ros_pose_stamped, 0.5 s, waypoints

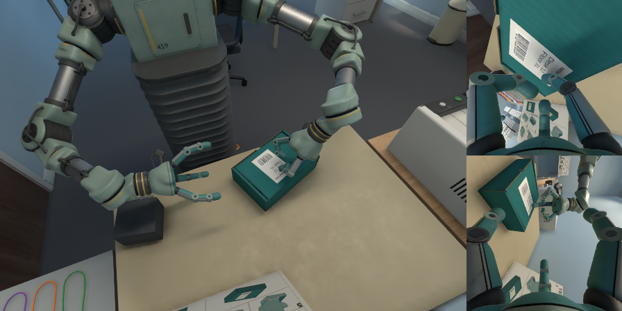R 518 -4 182, -3 98 -21, 49 20 85, 134, tips 0 -75 147, 65 37 147, -65 38 146. L 519 214 100, -4 -54 -84, 6 84 -54, 11, tips 0 3 148, 16 -9 108, -17 -9 109. Base. Camera 859 8 704, -58 10 -81, 27 96 -7
right_pose: {position: {x: 0.5183, y: -0.0044, z: 0.1821}, orientation: {x: -0.188, y: -0.754, z: -0.606, w: 0.172}}
right_gripper: {position: 0.1337}
right_thumb: {thumb_x: 0.0000, thumb_y: -0.0750, thumb_z: 0.1468}
right_index: {index_x: 0.0647, index_y: 0.0373, index_z: 0.1465}
right_middle: {middle_x: -0.0649, middle_y: 0.0376, middle_z: 0.1464}
left_pose: {position: {x: 0.5190, y: 0.2140, z: 0.0998}, orientation: {x: -0.032, y: -0.960, z: 0.279, w: 0.011}}
left_gripper: {position: 0.0110}
left_thumb: {thumb_x: 0.0000, thumb_y: 0.0029, thumb_z: 0.1479}
left_index: {index_x: 0.0162, index_y: -0.0090, index_z: 0.1079}
left_middle: {middle_x: -0.0169, middle_y: -0.0091, middle_z: 0.1088}
base: {forward: 0.0000, left: 0.0000, turn_left: 0.000}

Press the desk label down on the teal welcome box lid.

right_pose: {position: {x: 0.5179, y: -0.0047, z: 0.1823}, orientation: {x: -0.188, y: -0.754, z: -0.606, w: 0.172}}
right_gripper: {position: 0.1332}
right_thumb: {thumb_x: 0.0000, thumb_y: -0.0749, thumb_z: 0.1469}
right_index: {index_x: 0.0650, index_y: 0.0375, index_z: 0.1464}
right_middle: {middle_x: -0.0642, middle_y: 0.0374, middle_z: 0.1462}
left_pose: {position: {x: 0.5275, y: 0.2185, z: 0.0815}, orientation: {x: -0.033, y: -0.960, z: 0.278, w: 0.010}}
left_gripper: {position: 0.0098}
left_thumb: {thumb_x: 0.0000, thumb_y: 0.0003, thumb_z: 0.1465}
left_index: {index_x: 0.0162, index_y: -0.0091, index_z: 0.1078}
left_middle: {middle_x: -0.0170, middle_y: -0.0092, middle_z: 0.1088}
base: {forward: -0.0001, left: 0.0000, turn_left: -0.001}
